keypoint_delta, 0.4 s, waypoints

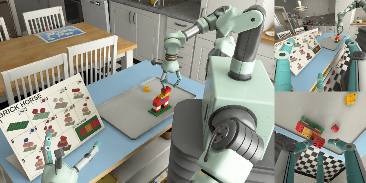R 177 707 1191, 0 100 0, 72 0 69, 47, tips 0 -31 147, 27 16 146, -28 16 147. L -184 559 541, 7 14 99, 92 -38 -2, 142, tips 0 82 147, 71 -41 147, -71 -41 147. Base. Camera 1676, 1 54 84, 100 -1 0

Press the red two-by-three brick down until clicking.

R506519506498500498504500504t500500500i500500500m499500500 L500500499 B500500500
